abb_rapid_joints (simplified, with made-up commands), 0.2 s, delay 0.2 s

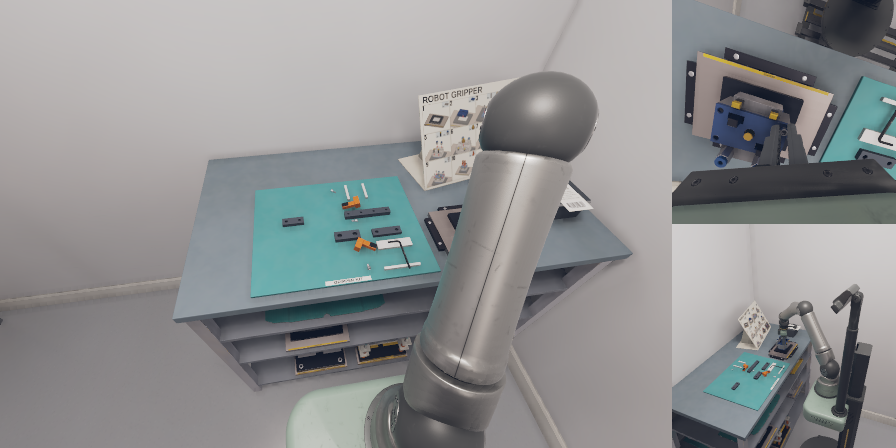R joints 24 32 -16 96 11 54 113, 475 -317 101, 0 0 -100, -38 93 0, 9. Torso joints 532. Base. Head -9 49. Camera 9 138 661, 65 -10 -75, -15 -99 0
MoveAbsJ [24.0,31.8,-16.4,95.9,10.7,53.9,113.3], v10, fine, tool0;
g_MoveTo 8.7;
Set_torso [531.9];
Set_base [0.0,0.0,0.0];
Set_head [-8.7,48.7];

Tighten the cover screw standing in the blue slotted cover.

MoveAbsJ [21.3,32.2,-20.1,95.9,13.0,54.1,134.6], v80, fine, tool0;
g_MoveTo 0.4;
Set_base [0.0,0.1,0.0];
Set_head [-8.8,48.7];
